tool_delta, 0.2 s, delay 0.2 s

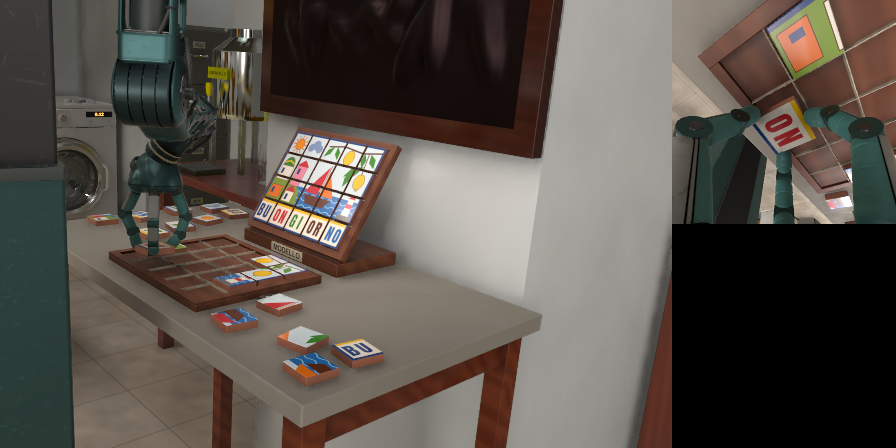R -302 342 1141, 0 100 -9, 95 -3 -32, 54, tips 0 -37 152, 28 16 151, -32 18 152. Base. Camera 1195, 2 24 97, 100 -6 0

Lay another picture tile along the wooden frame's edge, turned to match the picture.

R501497500501500499486t500511497i492495497m513493496 B500500500
